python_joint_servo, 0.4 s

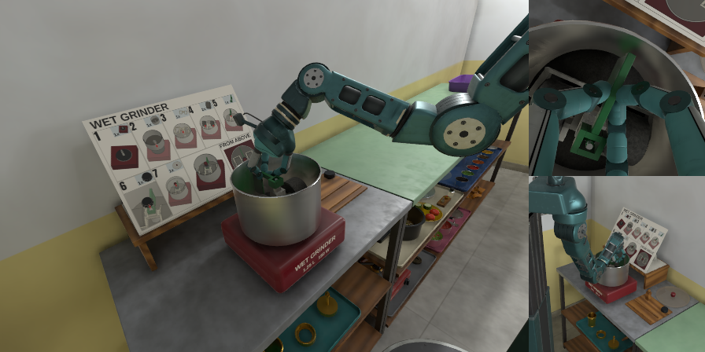R joints -68 21 93 30 -74 109, 243 510 209, 26 33 -91, 68 -73 -7, 2, tips 0 -14 152, 6 4 149, -6 4 149. Torso joints 810. Base. Camera -311 418 514, 86 15 -49, 10 -99 -12
arm.servo_j([-1.195, 0.373, 1.615, 0.531, -1.297, 1.911])
arm.gripper.move(0.002)
arm.move_thumb(0.000, -0.014, 0.152)
arm.move_index(0.006, 0.004, 0.149)
arm.move_middle(-0.006, 0.004, 0.149)
torso.move(0.810)
base.move(0.000, 0.000, 0.000)

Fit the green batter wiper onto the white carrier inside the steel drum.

arm.servo_j([-1.193, 0.372, 1.593, 0.537, -1.277, 1.897])
arm.gripper.move(0.021)
arm.move_thumb(0.000, 0.024, 0.121)
arm.move_index(-0.009, -0.020, 0.131)
arm.move_middle(0.006, -0.019, 0.135)
